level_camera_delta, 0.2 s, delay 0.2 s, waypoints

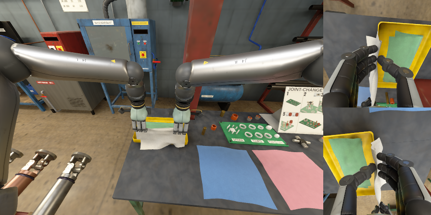R 89 427 368, 0 100 -1, -7 -1 -100, 0, tips 0 -10 143, 23 9 147, 0 8 144, -23 8 147. L -103 432 388, 0 100 0, 7 0 100, 0, tips 0 9 144, 23 -8 147, 0 -8 145, -23 -8 147. Base. Head 6 37. Camera 561, 0 61 79, 100 0 0

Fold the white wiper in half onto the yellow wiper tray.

R502502532500500500499t500503499i500500500m500493497r500500499 L502506540500500500500t500492496i500500500m500508497r500500500 B500500500 E499502
